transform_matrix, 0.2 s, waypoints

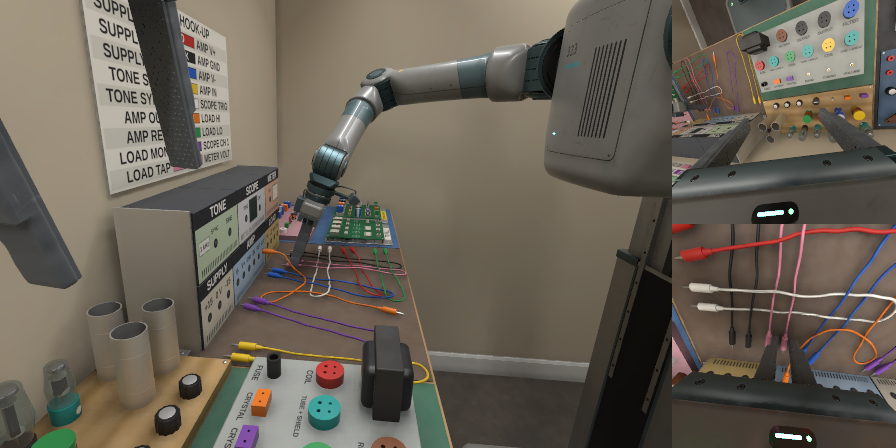R 620 -236 24, 31 -1 -95, 2 100 0, 21. L 616 384 314, 3 -33 -94, 9 94 -33, 128. Base. Camera 463 610 367, 6 -96 -28, -100 -8 3
right matrix: -0.950 0.016 0.313 0.620 0.015 1.000 -0.005 -0.236 -0.313 0.000 -0.950 0.024; gripper: 0.021
left matrix: -0.996 0.086 0.026 0.616 0.073 0.941 -0.330 0.384 -0.053 -0.326 -0.944 0.314; gripper: 0.128
base: 0.000 0.000 0.000

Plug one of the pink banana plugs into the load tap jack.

right matrix: -0.949 0.007 0.315 0.622 0.008 1.000 -0.001 -0.235 -0.315 0.002 -0.949 0.014
left matrix: -0.996 0.087 0.017 0.617 0.076 0.940 -0.332 0.384 -0.045 -0.329 -0.943 0.314
